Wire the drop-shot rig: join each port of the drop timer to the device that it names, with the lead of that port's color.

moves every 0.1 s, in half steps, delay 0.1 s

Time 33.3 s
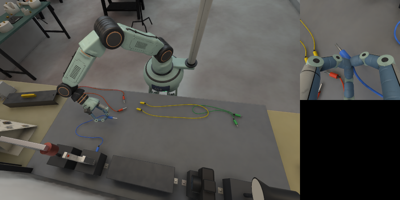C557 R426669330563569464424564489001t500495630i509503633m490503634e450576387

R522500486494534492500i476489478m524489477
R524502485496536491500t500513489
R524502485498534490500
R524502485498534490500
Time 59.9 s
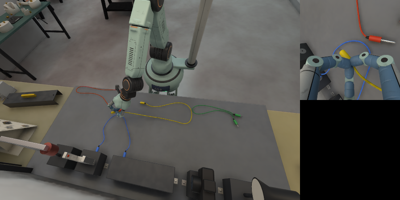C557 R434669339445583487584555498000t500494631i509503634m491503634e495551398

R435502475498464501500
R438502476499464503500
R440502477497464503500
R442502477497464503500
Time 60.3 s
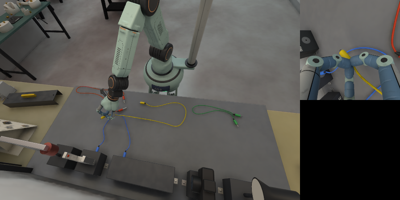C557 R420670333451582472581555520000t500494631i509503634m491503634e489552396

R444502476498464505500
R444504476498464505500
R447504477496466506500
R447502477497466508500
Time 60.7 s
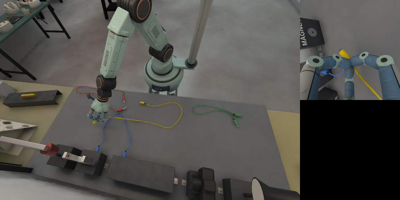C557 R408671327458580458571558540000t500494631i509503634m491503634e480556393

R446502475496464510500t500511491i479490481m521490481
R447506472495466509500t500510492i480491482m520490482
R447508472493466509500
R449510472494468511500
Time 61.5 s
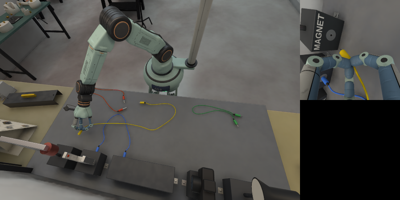C557 R386675314474570434533571562000t500494631i509503634m491503634e459569387

R469516468493476509500t500514488i476488476m525488476
R480512474495482509500t500513489i477489478m523488478
R489510479496488506500t500510493i481491484m519490484
R495506489
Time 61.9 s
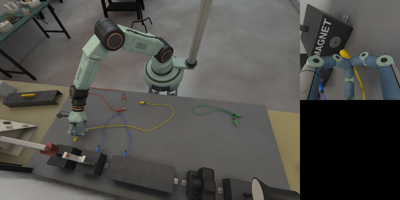C557 R380678307481566427518575564000t500494631i509503634m491503634e450578385

R498502496498498501500
Ri481491483
hold
hold
hold
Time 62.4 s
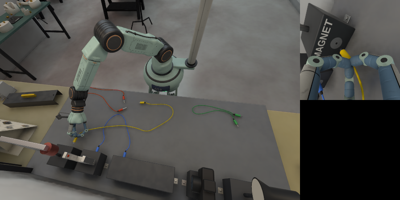C557 R380679306482565426516576563000t500494631i509503634m491503634e449580384

hold
R499500498
R497500493498500501500
R496500491496498502500
R493500490
R493502490498498501500
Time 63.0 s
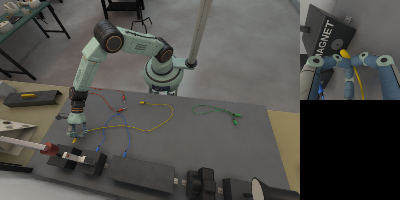C557 R380678305482564425515577562000t500494632i509503634m491503634e448580384

R493502490496498500500
R496500491
R496498491498500501500
R497500488
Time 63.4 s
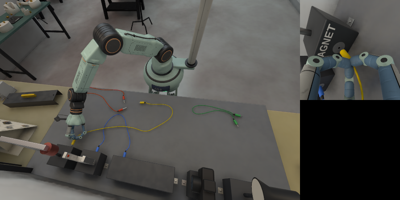C557 R378679303483562424515578561000t500494632i509503634m491503634e447582383

R497500488
R498500490
R499500487t500511492i480490482m521490482
R498500486t500513490i478489479m522489479
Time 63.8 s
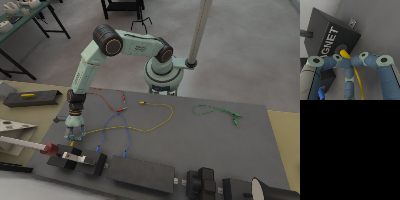C557 R378679301483562424514578561000t500494632i509503634m491503634e447583382

R497500484t500514489i476488477m524487477
R497500482t500514488i475487475m525487475
R497500484
R496500480
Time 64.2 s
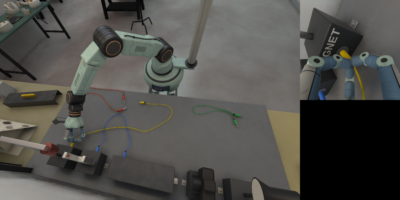C557 R378679299483562424514578561000t500495631i509504634m491504634e447584381

R494500476
R494500475
R492500471
R492502466
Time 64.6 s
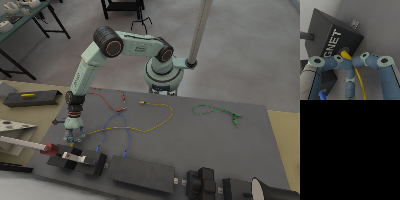C557 R378678298483563424515578561000t500497630i509506634m491506634e447585381

R498504496500500500500
hold
hold
R499498492498500501500
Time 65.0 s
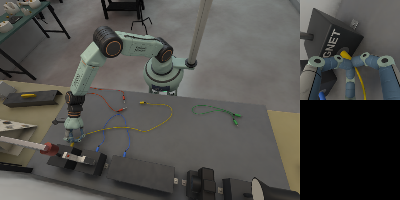C557 R378679298483563424515578561000t500497630i509505634m491506634e447584381

R498500490
hold
R499500492
R500500494498500501500
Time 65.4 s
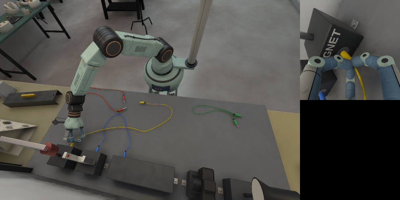C557 R378679298483563424515578561000t500497630i509505634m491506634e447584381

R499500498t500512490m524485477
R501498502t500507493i481489481m520488482
R501498502t500494499i495497492m505497492
R499498503t500484503i508506498m491505498
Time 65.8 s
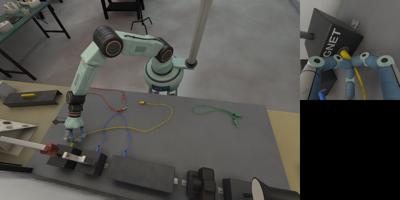C557 R378679299483562424514578560000t500495630i509504634m492504634e447584381

R500496504t500483503i511508499m488508499
Ri513509501m487509501
Ri507504501m493504501
Rm498501501
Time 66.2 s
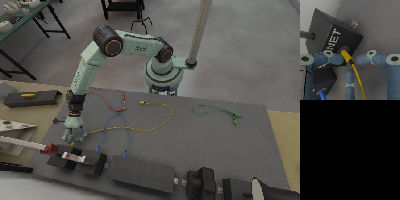C557 R378678299483562423514578560029t500478633i520511632m480511632e447584382

hold
Ri499500500
R502494504m501500500
R503486507
R503474518
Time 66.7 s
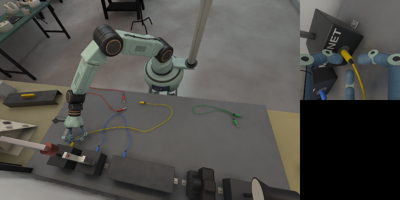C557 R378677300483562424514578560030t500477633i520512632m480512633e447583382

R507464527
R520458533502508495500
R536460535504520490500
R552468536505526487500
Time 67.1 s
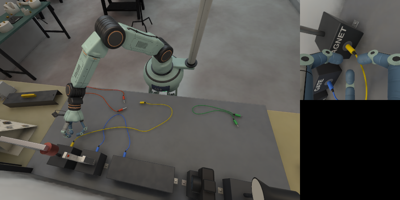C557 R381669306480563425519578560030t500477633i520512632m480512633e451576386

R564478538506530484500
R566486537506532482500
R565490535506532482500
R564494534506532482500
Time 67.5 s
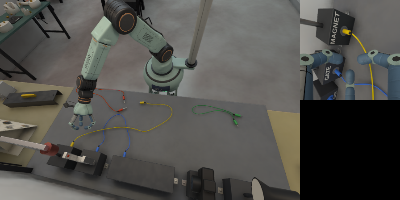C557 R394665315472569433541572556030t500477633i520512632m480512633e465564390

R567496535506534484500
R566498533506534484500
R563498532505534485500
R563500532503534488500
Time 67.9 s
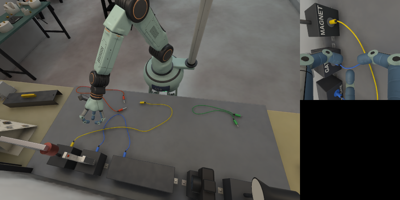C557 R408664322464575444563564545030t500477633i520512632m480512633e478556395

R564502534503534488500
R566504533503536488500
R568508532503534488500
R571510535502534490500
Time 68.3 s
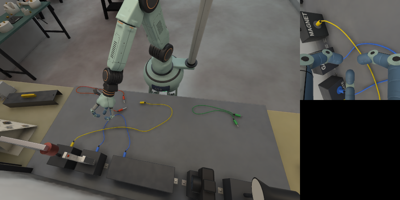C557 R422663330458579456578557527030t500477633i520512632m480512633e489551400

R572510537503536492500
R574510536503536492500
R577512537503536492500
R583514541504536494500
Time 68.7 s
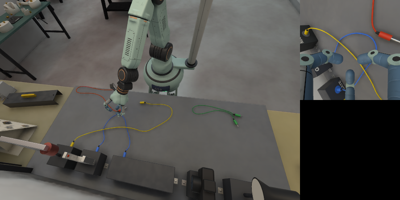C557 R438665339453583470586551506030t500477633i520512632m480512633e497548406

R586516544505536496500
R591518546508534499500
R593520545511528500500
R593526545514522503500
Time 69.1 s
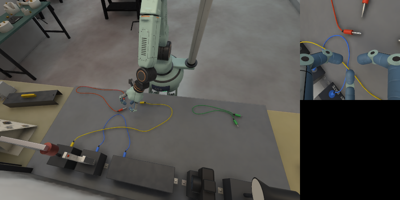C557 R457668349447584487585551486030t500477633i520512632m480512633e501546410

R589530547515516505500
R578534541518510506500
R562536533520504507500
R539536520518502507500
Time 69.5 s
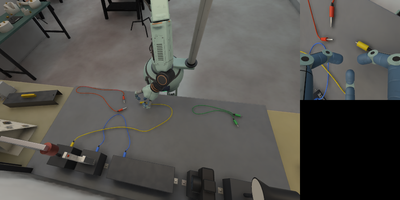C557 R474674360442581502580557483030t500477633i520512632m480512633e503548405

R518532512513504505500
R507518506507504501500
hold
R500502500
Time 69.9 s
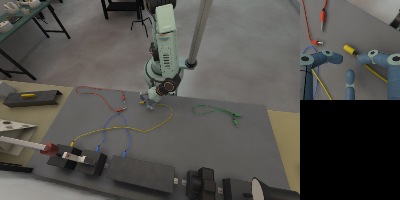C557 R478679362439579510578562487030t500477633i520512632m480512633e505551395

hold
hold
hold
R489508509500496500500
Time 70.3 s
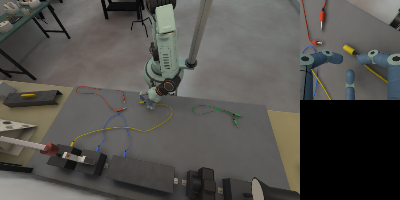C557 R478679362439579510578561487030t500477633i520512632m480512633e505552395

R478518516500492500500t500505500i496497500m504497500
R479524511500492500500
R484526504i496497500m504497500
R492522501t500504500i496498500m505497500
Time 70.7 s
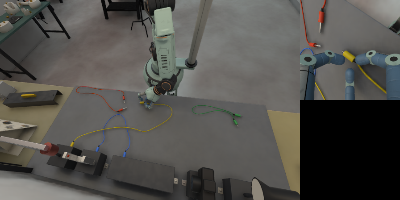C557 R474683365439579507578561490022t500481633i517510632m483509633e505552393

R496516500t500504500i496498500m505498500
R498512501t500504500i496498500m505498500
R500508500t500504499i496498500m505497499
R500508500t500505500i496498501m505497500
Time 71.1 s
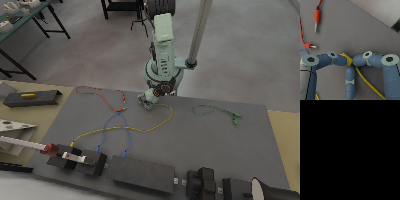C557 R473686365439579507578561490012t500486633i513506632m488507633e505554389

R500510500t500500499i496499501m501500500
Rt500503498i496499498m504498497
R497512499t500505497i495500497m505498496
Rm506499496
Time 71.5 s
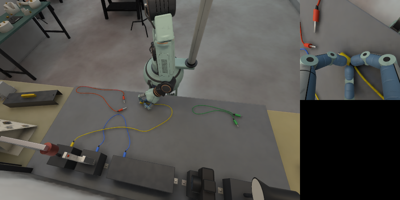C557 R474687365439579507578561490010t500485632i511503632m489505633e505555388

Rt500503499
R496508500m505499497
R496506500
R496504500
R496502502t500502500i495500497
R498500501t500502500i494500497m506498496
R498500501t500503500i494499496m507497496
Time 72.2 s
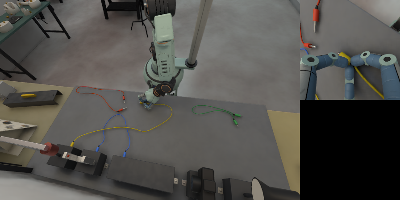C557 R474687365439579507579561490008t500488630i511504632m489505632e505554388

R498498501t500503499i493498495m508496494
Rt500503499i492497495
Rt500503499i492497495m508496495
Rt500504499i491497494m509496494
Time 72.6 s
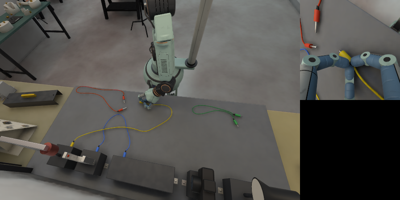C557 R473686365439579507578561490005t500490630i510504632m490504632e505554389

R500496500t500504499i490496493m510495493
R500490500t500505498m511495492
R500486500t500504499i489496493m511495492
R500482500t500504498i488495491m512495491
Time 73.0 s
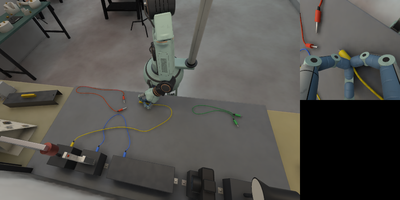C557 R473685365439579507578561490002t500493629i510503632m491503632e505554390

R500474500t500505498i487495491m513494491
R500468500i486494490m514494489
R500466500t500506497i486494489m515494489
R500466500t500507496i485493488m516493488
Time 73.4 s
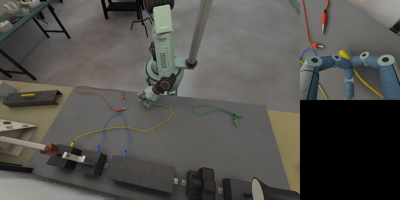C557 R473680365439579507578561490001t500493629i509503632m491503632e504551396

R500478500i484493487m517492486
Rt500508495i483492486
Rt500509494i482492485m518492484
Rm519491484
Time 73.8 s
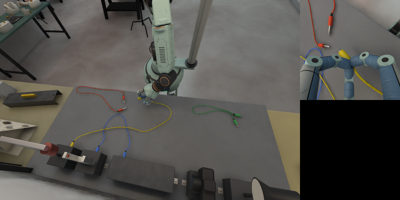C557 R473675365439579507578561490001t500493630i509503633m491503633e503549402

R499498498i481491483m520491483
R500486489495498498500t500510493m520490482
R500472478487496495500i480490482m521490482
R500470459486488487500t500511492i479490481m522490480
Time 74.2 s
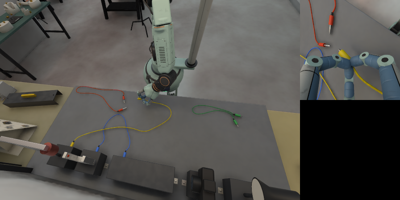C557 R473674364440579505579561490001t500494630i509503633m491503633e503548403

R498476440486480482500m522489480
R500484433490474482500t500512491i478489479m523489479
R501490430494468485500t500513491m523489478
R500496433495464487500t500513490i477489478m524489477
